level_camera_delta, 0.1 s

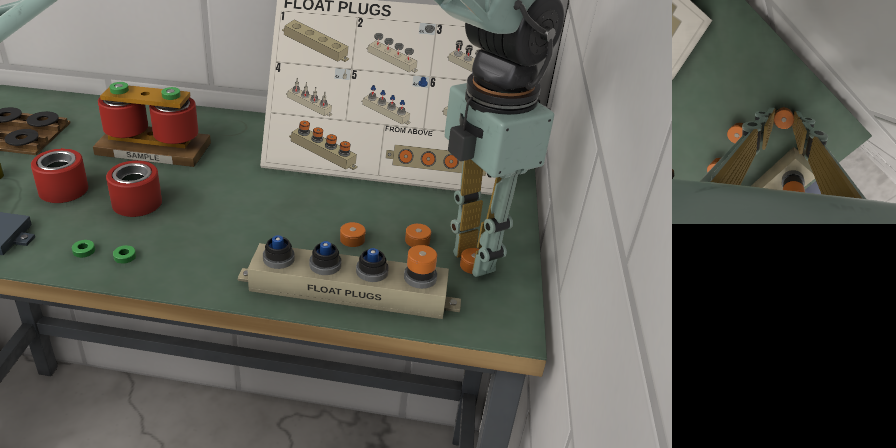R 214 630 822, 0 100 0, 41 0 -91, 37. Base. Camera 661, 1 58 81, 100 -2 0

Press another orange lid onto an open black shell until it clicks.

R500500500500500500489 B500500500
